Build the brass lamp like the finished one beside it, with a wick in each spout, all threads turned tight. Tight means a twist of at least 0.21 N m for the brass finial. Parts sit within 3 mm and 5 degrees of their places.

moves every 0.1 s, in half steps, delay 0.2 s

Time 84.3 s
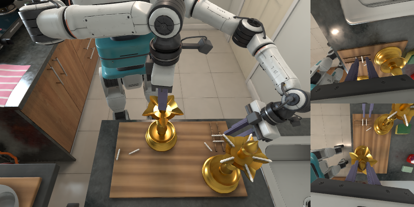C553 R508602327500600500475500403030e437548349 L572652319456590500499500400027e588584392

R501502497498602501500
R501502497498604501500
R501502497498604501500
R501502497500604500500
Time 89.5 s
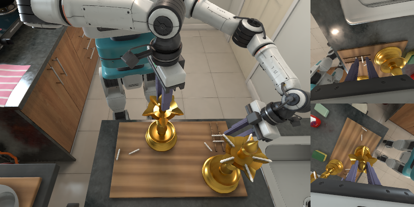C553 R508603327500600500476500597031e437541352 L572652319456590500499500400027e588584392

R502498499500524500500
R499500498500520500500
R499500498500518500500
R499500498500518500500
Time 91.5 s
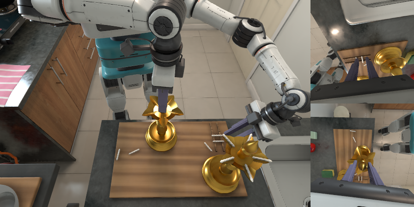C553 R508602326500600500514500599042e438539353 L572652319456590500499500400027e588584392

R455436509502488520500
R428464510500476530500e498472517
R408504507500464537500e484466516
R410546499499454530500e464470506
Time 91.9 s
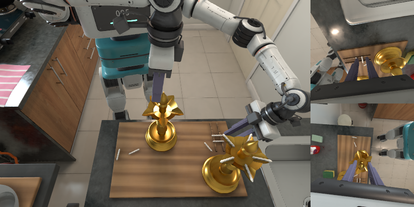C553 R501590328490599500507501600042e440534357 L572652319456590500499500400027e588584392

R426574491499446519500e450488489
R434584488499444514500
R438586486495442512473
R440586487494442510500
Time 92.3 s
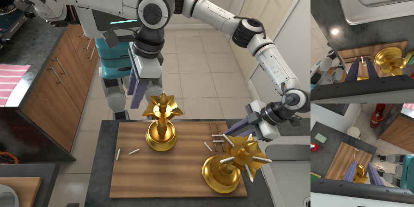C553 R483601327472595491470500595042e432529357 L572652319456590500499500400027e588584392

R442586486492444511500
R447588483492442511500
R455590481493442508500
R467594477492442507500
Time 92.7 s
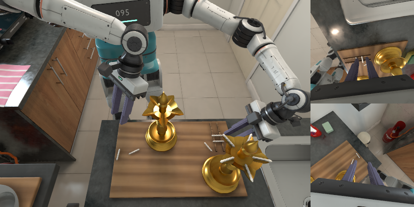C553 R469621324471592473432500573035e421531353 L572652319456590500499500400027e588584392

R479596475491442505500
R497592474492446502500
R508584473496452500500e482560471
R511562478496466500500e476566472
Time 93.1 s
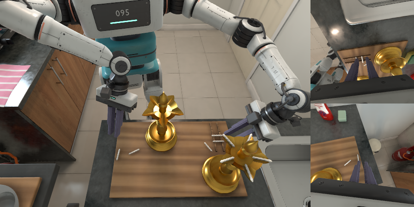C553 R463642319483589457407500536015e414537348 L572652319456590500499500400027e588584392

R507540484497480499500e478554480
R505518493498490501500e488528491
hold
hold
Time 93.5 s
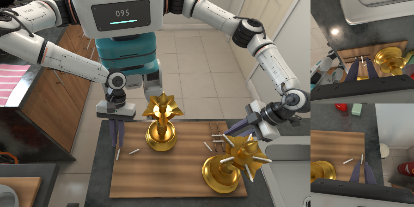C553 R465654315493588452401500514015e409550343 L572652319456590500499500400027e588584392

hold
hold
R501510493
R499520487
R498524485
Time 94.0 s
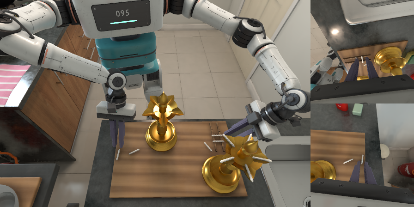C553 R465654314493587452401500513015e409551343 L572652319456590500499500400027e588584392

R499520487e493528492
R500516491e486530492
R498512492e488522495
R500508496
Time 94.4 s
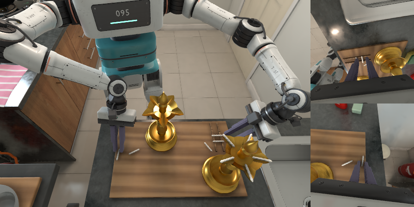C553 R465659311493587452401499513015e409555341 L572651319456590500499500400027e588584392

R499504498
R499504498500500500485
hold
hold
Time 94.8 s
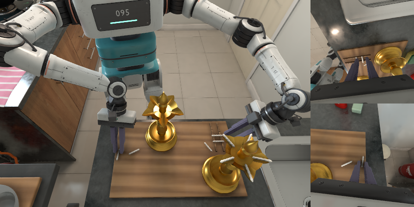C553 R465660311493587452401500513015e408558341 L572652319456590500499500400027e588584392

R497504499500500500500
R497504499
hold
hold
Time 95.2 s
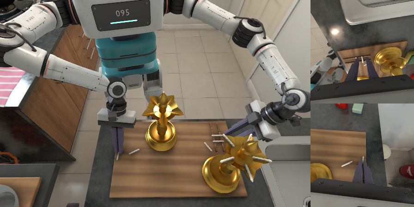C553 R465660311494587451401500513004e408558341 L572652319456590500499500400027e588584392

hold
R500486509
R504464520500496500500
R519438531500486500500
R531420540500480500500
R532412546503480501500e493440520
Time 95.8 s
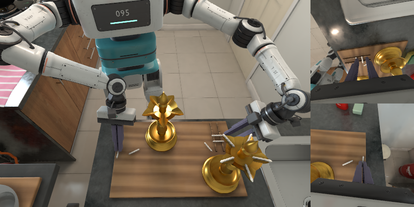C553 R465656313495587451401500511004e407556341 L572652319456590500499500400027e588584392

R528410551507480501500e490440524
R526410554510482501500e486444524
R526410554512482500500e486452524
R526410554513482502500e488456525
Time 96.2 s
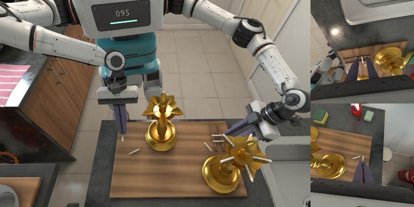C553 R472637323502588453400500496004e404543346 L572652319456590500499500400027e588584392

R529410552511480503500
R545416544511470503500
R563426536511460503500
R577442524508452502500
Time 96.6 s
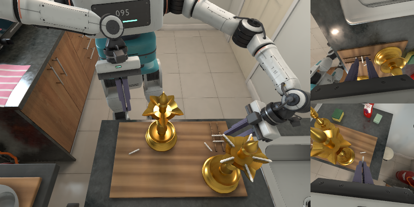C553 R478617335507592461402500481004e402533351 L572652319456590500499500400027e588584392

R578460514505452502500
R557488505503464501500
R532508500502480499500
R512510500502492499500
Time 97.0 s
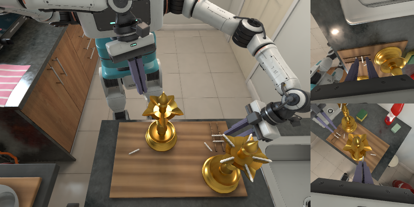C553 R494604341516594471414500450004e408532351 L572652319456590500499500400027e588584392

R503504501500498500500
hold
hold
hold
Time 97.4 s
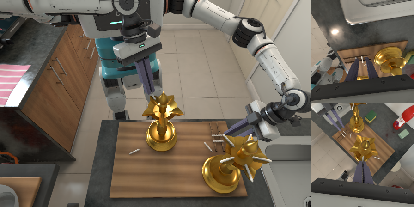C553 R498605341519595474419500442004e411534350 L572652319456590500499500400027e588584392

R499506498500498500500
R499514498
R497514499
R499510498500500500510
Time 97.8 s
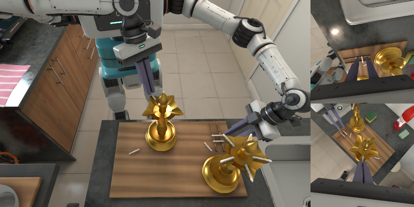C553 R498606341519595474419500441004e411534350 L572652319456590500499500400027e588584392

R500506500500500500506
hold
hold
hold
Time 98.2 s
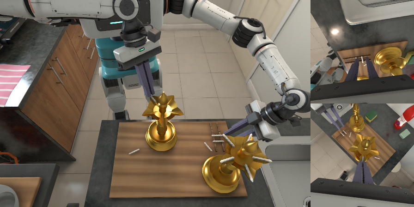C553 R498608341519595474419500441004e411535349 L572652319456590500499500400027e588584392

hold
hold
hold
R493482504500498500500
R482466505499494498505
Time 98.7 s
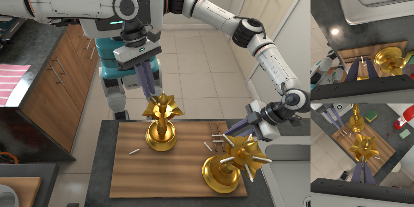C553 R498608341519595474419500441010e411535349 L572652319456590500499500400027e588584392

R460482490499474498500
R441512471496454497500
R440544453493446492500e389562490
R453562444491444487500e395576496
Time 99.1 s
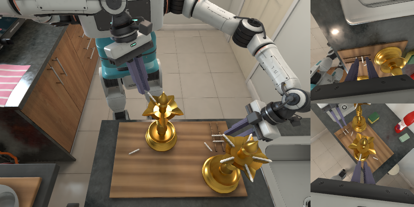C553 R491604340524594476428500430011e403535349 L572652319456590500499500400027e588584392

R471574443490446483500
R483580441492448482500
R484582442494446485500
R483586448495444491500
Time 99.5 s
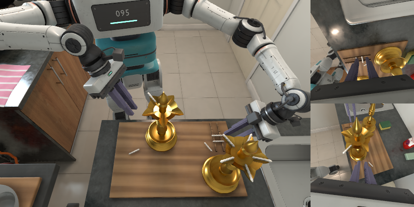C553 R482618328543589484463501407015e381552348 L572652319456590500499500400027e588584392

R482588451498440497500
R478588453499438503500
R479586457497442504500
R480576461497448504500
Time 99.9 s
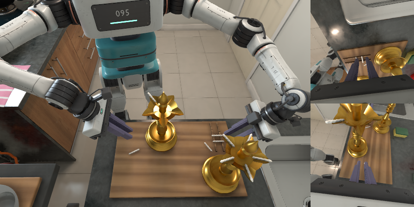C553 R478638316551586504506501400015e376571347 L572651319456590500499500400027e588584392

R485556469497460502500
R489536481497474502500
R494518490497488502500
R498506497498496501500
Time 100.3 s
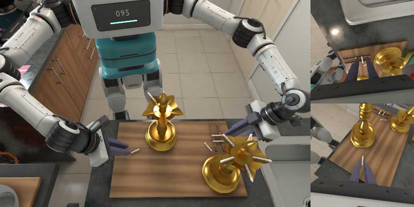C553 R475652308545587520540501408015e387582343 L572652319456590500499500400027e588584392

hold
hold
hold
R505510502
R512520505
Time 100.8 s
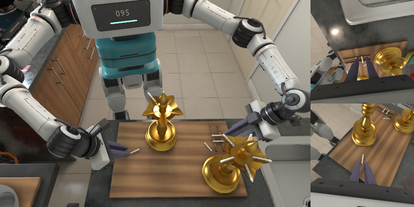C553 R474654308544587521543500410015e389583343 L572652319456590500499500400027e588584392

R516522507
R513520507
R509518504
R506514503
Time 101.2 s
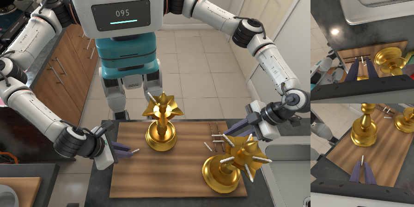C553 R477658309544587521543500410015e390585342 L572652319456590500499500400027e588584392

hold
R501504502500498500500
hold
R501504502500500500485
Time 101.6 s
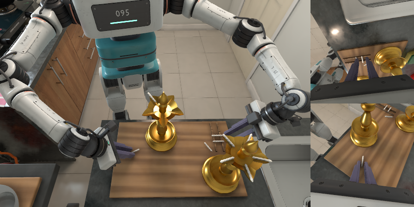C553 R478660309544587521543500410015e391586342 L572652319456590500499500400027e588584392

hold
hold
hold
hold
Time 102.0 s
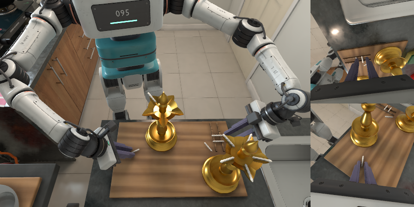C553 R478660309544587521543500410015e391586342 L572652319456590500499500400027e588584392

hold
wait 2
R495488496
R490468494
R495440498498502501500e491462496
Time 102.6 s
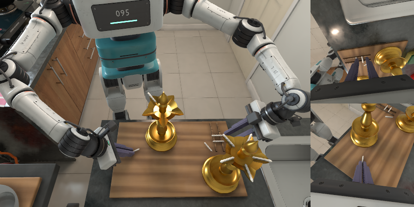C553 R478660310544587521544500410004e392586342 L572652319456590500499500400027e588584392

R505422504497502504500
R514412508498502505500
R520408512500504504500
R523406512499504503500
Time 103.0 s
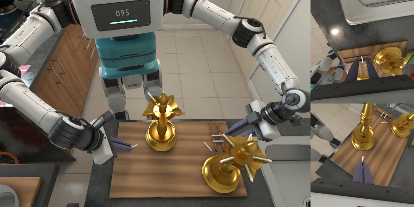C553 R477646309543588519542499409004e389579342 L572651319456590500499500400027e588584392

R522408511498504505500
R519408505498506508500
R519406501498506508500
R521410505496506509500e536436503
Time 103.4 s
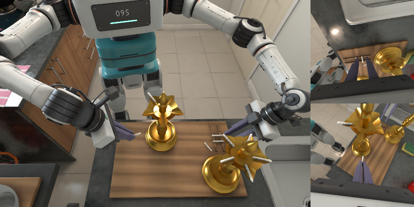C553 R482625312539590517539500408004e392568342 L572652319456590500499500400027e588584392

R524418514495508512500e536436507
R530438534496508509500
R532462546497506506500
R523492538
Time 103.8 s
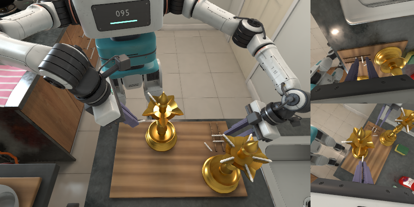C553 R487606314533594512534500406004e399555342 L572652319456590500499500400027e588584392

R512510521501502502500
R504512507
hold
hold
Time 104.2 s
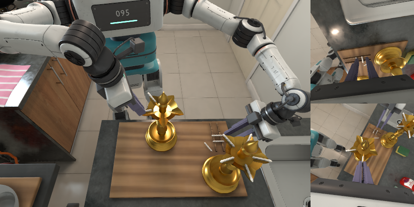C553 R491604321531595510531500405004e402551343 L572652319456590500499500400027e588584392

hold
hold
R500508500
R500516500
R500514500
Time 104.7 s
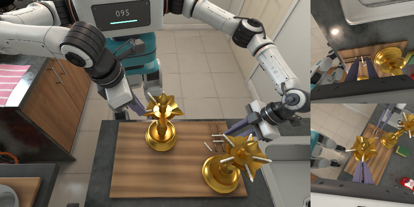C553 R492605321531595510531500405004e402551343 L572652319456590500499500400027e588584392

R500510500500502500510
R500504500500500500506
hold
R500500500500500500500
